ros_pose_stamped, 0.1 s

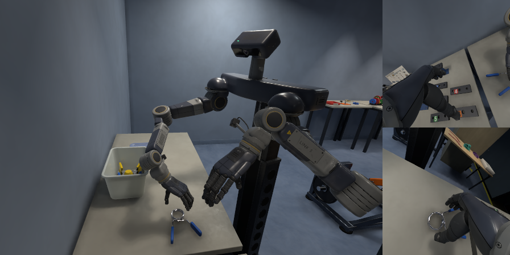R 408 35 74, 0 0 -100, -83 56 0, 80, tips 15 -1 124, 21 94 125, 4 94 125, -12 94 122, -28 95 107. L 397 300 322, 0 0 -100, -100 -1 0, 96, tips 15 12 123, 21 -106 124, 4 -106 125, -13 -107 122, -28 -104 102. Base. Camera 723 662 685, -47 -81 -35, -88 48 6
right_pose: {position: {x: 0.4077, y: 0.0354, z: 0.0738}, orientation: {x: 0.468, y: -0.884, z: -0.001, w: 0.000}}
right_gripper: {position: 0.0798}
right_thumb: {thumb_x: 0.0154, thumb_y: -0.0008, thumb_z: 0.1243}
right_index: {index_x: 0.0210, index_y: 0.0939, index_z: 0.1249}
right_middle: {middle_x: 0.0040, middle_y: 0.0941, middle_z: 0.1251}
right_ring: {ring_x: -0.0122, ring_y: 0.0943, ring_z: 0.1215}
right_little: {little_x: -0.0276, little_y: 0.0951, little_z: 0.1067}
left_pose: {position: {x: 0.3971, y: 0.2995, z: 0.3220}, orientation: {x: 0.710, y: -0.704, z: 0.002, w: 0.001}}
left_gripper: {position: 0.0960}
left_thumb: {thumb_x: 0.0151, thumb_y: 0.0120, thumb_z: 0.1231}
left_index: {index_x: 0.0211, index_y: -0.1057, index_z: 0.1242}
left_middle: {middle_x: 0.0040, middle_y: -0.1062, middle_z: 0.1253}
left_ring: {ring_x: -0.0125, ring_y: -0.1069, ring_z: 0.1215}
left_little: {little_x: -0.0281, little_y: -0.1044, little_z: 0.1022}
base: {forward: 0.0000, left: 0.0000, turn_left: 0.000}

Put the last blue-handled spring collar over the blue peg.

right_pose: {position: {x: 0.4078, y: 0.0348, z: 0.0732}, orientation: {x: 0.540, y: -0.842, z: 0.001, w: 0.000}}
right_gripper: {position: 0.0799}
right_thumb: {thumb_x: 0.0154, thumb_y: -0.0011, thumb_z: 0.1241}
right_middle: {middle_x: 0.0039, middle_y: 0.0944, middle_z: 0.1251}
right_ring: {ring_x: -0.0121, ring_y: 0.0944, ring_z: 0.1215}
right_little: {little_x: -0.0275, little_y: 0.0951, little_z: 0.1066}
left_pose: {position: {x: 0.3970, y: 0.2992, z: 0.3221}, orientation: {x: 0.710, y: -0.704, z: 0.001, w: 0.000}}
base: {forward: -0.0003, left: -0.0001, turn_left: 0.000}
